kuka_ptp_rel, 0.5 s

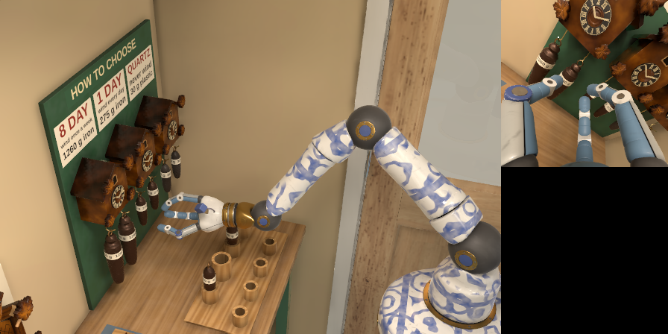R joints 24 50 27 102 -11 -49 63, 775 5 248, 99 11 -13, 13 -97 20, 32, tips 0 -45 146, 12 6 147, -12 7 147. Torso joints 579. Base. Camera 257 977 1161, 24 -78 -58, -95 -30 0

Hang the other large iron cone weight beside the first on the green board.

PTP_REL {A1 1.55, A2 -4.09, A3 0.67, A4 5.71, A5 0.48, A6 -1.66, A7 0.43}
